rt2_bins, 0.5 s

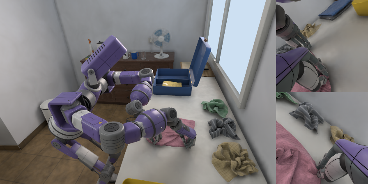R 661 -113 16, 0 0 -100, 100 3 0, 0, tips 14 41 124, 22 53 126, 4 43 123, -13 47 121. L 484 -124 16, 1 0 -100, -99 17 -1, 0, tips 16 -44 121, 25 -55 125, 4 -56 124, -12 -51 121. Base. Camera 589 -750 690, -23 84 -49, 97 22 -7

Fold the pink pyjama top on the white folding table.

0 128 143 156 128 126 128 255 128 128 128 128 127 127 128 128 128 128 128 128 129 145 159 129 128 133 255 127 127 127 128 130 127 128 129 128 128 128 128 128 128 128
